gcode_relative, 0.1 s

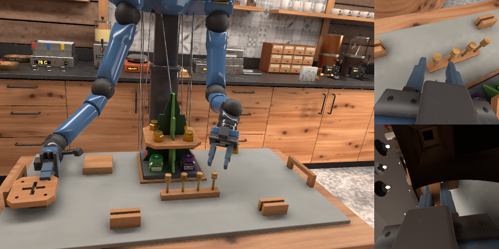R 684 -470 62, 99 7 -9, -9 0 -100, 18. L 715 58 117, 68 -39 -62, -50 -87 0, 42. Base. Camera 1493 -255 541, -91 23 -34, 22 97 8

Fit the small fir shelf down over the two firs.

T1 G91 G1 X-0.3 Y1.9 Z13.8 A-0.1 B-1.3 C0.0 S0.4
